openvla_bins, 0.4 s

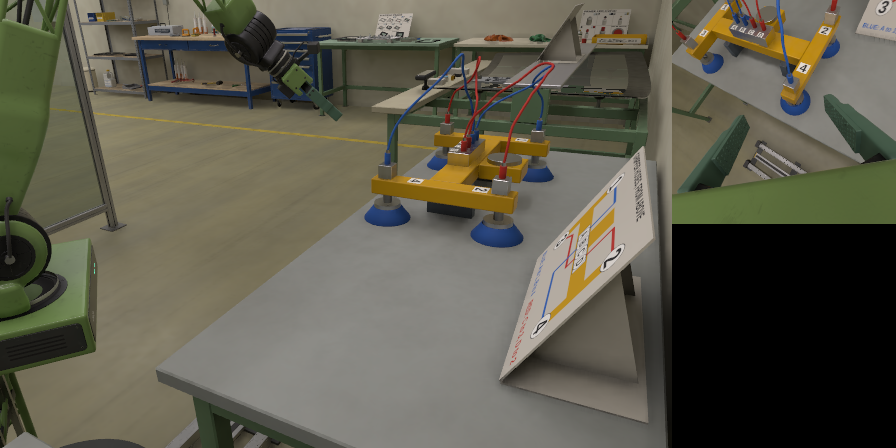R -12 -271 1229, 72 57 39, 19 38 -90, 102. Base. Camera 533, -4 -91 -40

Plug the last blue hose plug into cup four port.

126 127 128 128 128 128 254 128 128 128
